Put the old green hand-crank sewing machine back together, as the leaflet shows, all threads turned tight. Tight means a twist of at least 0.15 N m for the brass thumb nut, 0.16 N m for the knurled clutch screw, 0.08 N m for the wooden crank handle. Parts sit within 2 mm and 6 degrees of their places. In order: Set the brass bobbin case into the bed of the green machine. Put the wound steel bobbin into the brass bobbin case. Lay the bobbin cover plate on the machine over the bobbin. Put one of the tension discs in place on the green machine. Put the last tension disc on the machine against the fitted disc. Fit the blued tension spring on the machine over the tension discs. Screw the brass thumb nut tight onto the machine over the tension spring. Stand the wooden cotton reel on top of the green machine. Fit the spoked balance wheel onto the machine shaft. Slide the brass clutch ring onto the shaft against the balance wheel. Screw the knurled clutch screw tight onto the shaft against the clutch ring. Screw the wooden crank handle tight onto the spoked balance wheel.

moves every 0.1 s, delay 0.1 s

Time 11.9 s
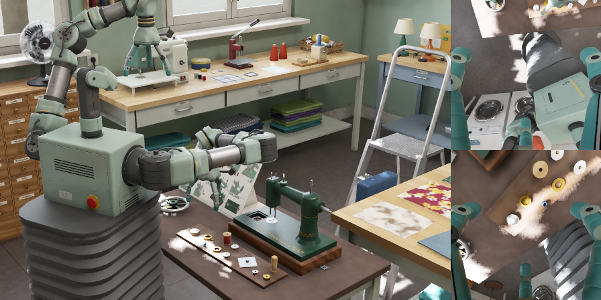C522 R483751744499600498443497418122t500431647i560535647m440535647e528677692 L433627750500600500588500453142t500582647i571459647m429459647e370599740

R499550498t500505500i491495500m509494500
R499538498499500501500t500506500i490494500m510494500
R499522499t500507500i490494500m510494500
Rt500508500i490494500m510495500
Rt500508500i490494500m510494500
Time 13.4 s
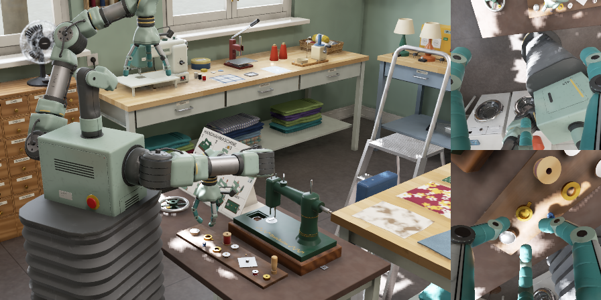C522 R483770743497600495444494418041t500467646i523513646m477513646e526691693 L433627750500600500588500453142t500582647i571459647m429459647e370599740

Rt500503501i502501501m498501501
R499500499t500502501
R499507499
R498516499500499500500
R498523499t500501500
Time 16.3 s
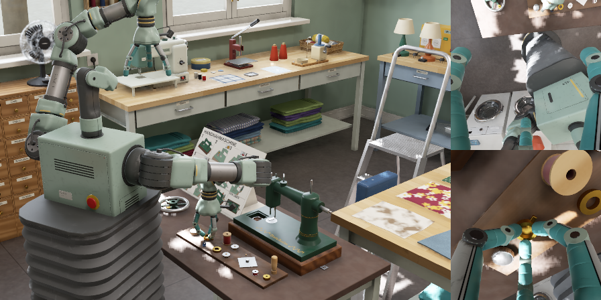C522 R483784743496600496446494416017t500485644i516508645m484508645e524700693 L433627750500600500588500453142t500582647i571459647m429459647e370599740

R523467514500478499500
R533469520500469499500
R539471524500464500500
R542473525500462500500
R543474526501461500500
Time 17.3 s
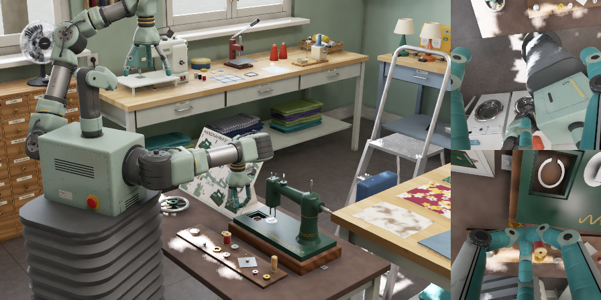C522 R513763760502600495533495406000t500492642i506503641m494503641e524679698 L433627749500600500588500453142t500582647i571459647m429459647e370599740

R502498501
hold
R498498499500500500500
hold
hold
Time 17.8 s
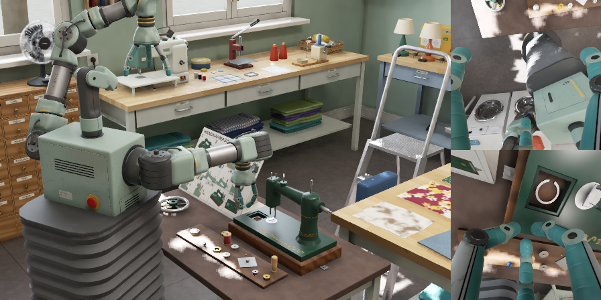C522 R517763762503600496542495409017t500483647i514508646m486509646e524679699 L433627749500600500588500453142t500582647i571459647m429459647e370599740

hold
R490501495502503499500t500505500i497498501m503498501
R481504489504506497500
R470510483507510495500t500505500i496498500m504497500
R463516480509513493500t500505500i495497500m505497500
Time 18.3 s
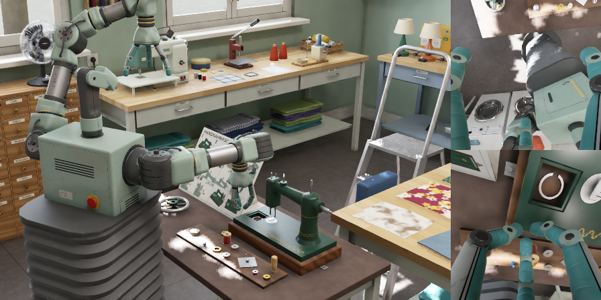C522 R513764760504600498538497408011t500487647i513507647m488507647e525679697 L433627750500600500588500453142t500582647i571459647m429459647e370599740

R460522480510515493500t500505500i495497500m505497500
R463526483510515494500t500505500i495497500m505497500
R472526488509513496500t500505500i494497500m505497500
R481523494508510497500t500504498i494497497m506497497
R490514497505506498500t500507497i491495495m509495495
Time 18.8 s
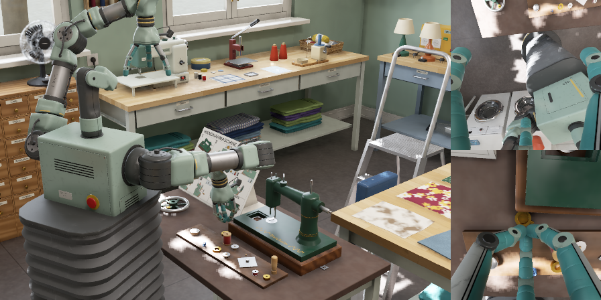C522 R499775754514598510519507402000t500493648i507504648m493504648e526685695 L433627749500600500588500453142t500582647i571459647m429459647e370599740

Rt500506497i493496496m507496496
hold
hold
hold
R501509501499501501500
R502518503
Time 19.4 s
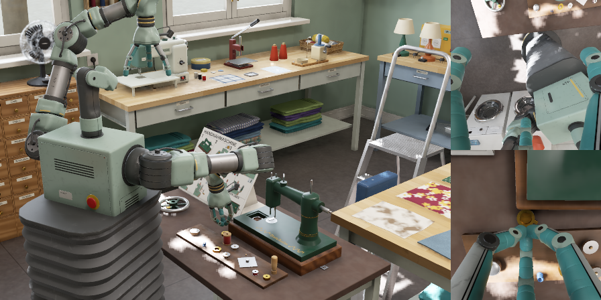C522 R498777754516598513515510402000t500493647i507504648m494504648e525689695 L433627749500600500588500453142t500582647i571459647m429459647e370599740

R503524503498500502500
R502522503t500505498i494496497
R502516502
R500510501
R498504502t500504497
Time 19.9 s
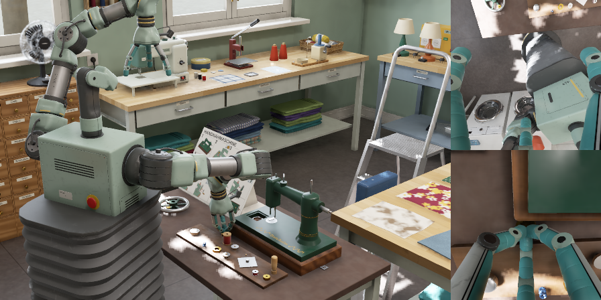C522 R499786755514598510515508401000t500493647i507504648m494504648e524695696 L433627750500600500588500453142t500582647i571459647m429459647e370599740

R495501504i494497496
R492500507m505497497
R489500511t500509496i489494493m511494494
R488500513t500519489i477487483m523487483
R487500513t500527481i467481470m532481470
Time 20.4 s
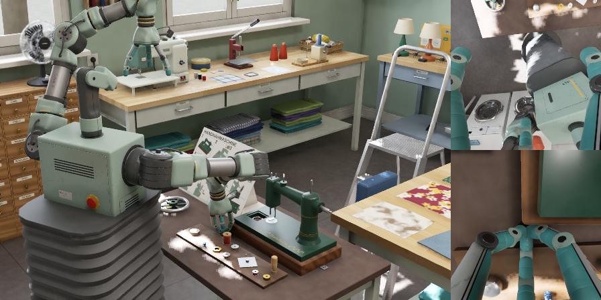C522 R497787757514598511515509401000t500493647i507504647m494504647e522696698 L433627749500600500588500453142t500582647i571459647m429459647e370599740

R489500514t500527481i467480469m533480469
R490499514m532480469
R493498516t500521486i473484477m527483477
R495498516i472484477
R496498514t500524484i470482473m530481473
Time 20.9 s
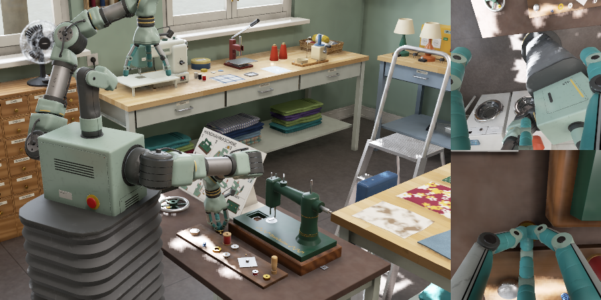C522 R493788764514598511515508401000t500495646i506504647m495504647e517697704 L433627750500600500588500453142t500582647i571459647m429459647e370599740

R497498511t500526481i467481469m532480469
R497496507
R498494503
R499490500t500523484i470483473m529482473
R499488499t500517488i477487481m523486481
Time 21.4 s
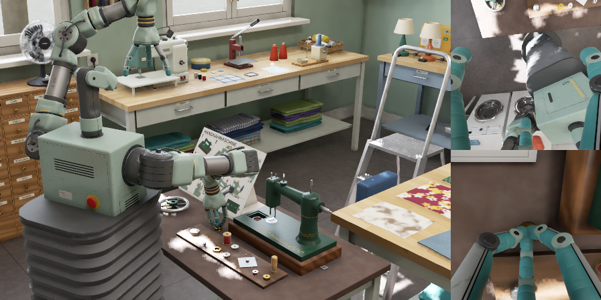C522 R492787769514598511515509401000t500495646i506504647m495504647e514697707 L433627750500600500588500453142t500582647i571459647m429459647e370599740

R500490499t500511493i484491489m515491489
Rt500504497i492496495m507496495
Rt500501499i496498498m503498498
hold
Ri496498497
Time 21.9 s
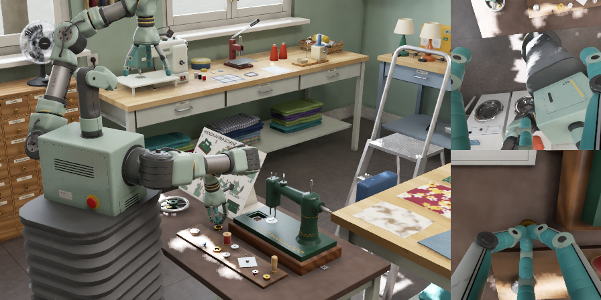C522 R493784769514598511515509401000t500493646i507504647m494504647e515695707 L433627750500600500588500453142t500582647i571459647m429459647e370599740

Rt500503498
hold
R498497500500509502500t500501499i498499498m502499498
R496495502501524506500t500491500i506504500m494504500
R496493503501538508500t500481500i515509500m484510500
R498493501500545509500t500480501i517511501m482511501
R499493499499547509500m486508500
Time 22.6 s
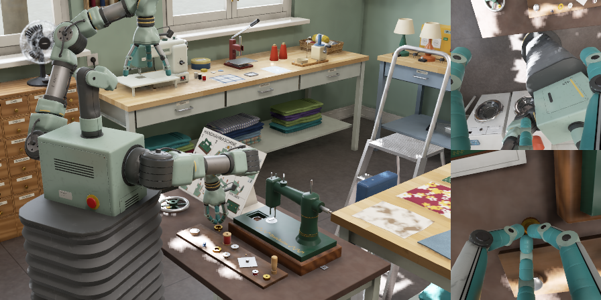C522 R492783770511599509491510401011t500485646i511507646m489507647e515696707 L433627750500600500588500453142t500582647i571459647m429459647e370599740

R501493498499548509500i507504500
R501494497498548509500t500499500m498501500
R501494497498548508500
R501493496497548507500i500499500m500499500
R501493496495547506500
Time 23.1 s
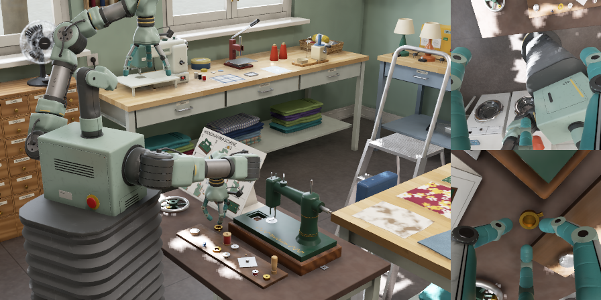C522 R492781769501600502427502432040t500472647i524515647m476515647e516700705 L433627750500600500588500453142t500582647i571459647m429459647e370599740

R501494497496539505500t500501500
R501496498497523503500i499499500m501499500
hold
R499498499
hold
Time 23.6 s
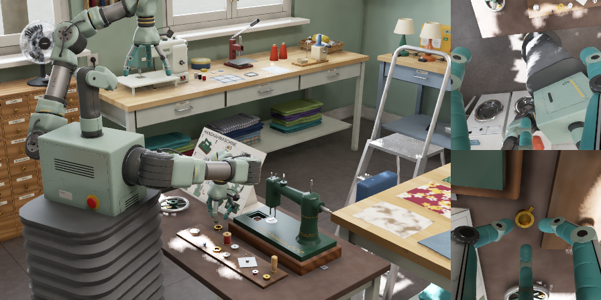C522 R493779768494600498403494475038t500473647i524514647m476514647e516702703 L433627750500600500588500453142t500582647i571459647m429459647e370599740

R498498499500500500500
hold
R499503499500501500500
R499511500
R499518500500502500500
R499520500501503500500
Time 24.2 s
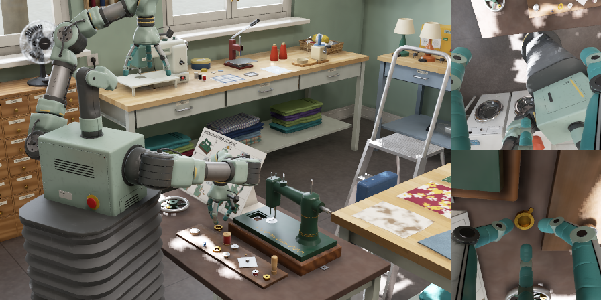C522 R492782768494600498403494476038t500473647i524513647m477514647e516703704 L433627749500600500588500453142t500582647i571459647m429459647e370599740

R499518499
R499513499501502499500
R499508499500501499500
hold
hold
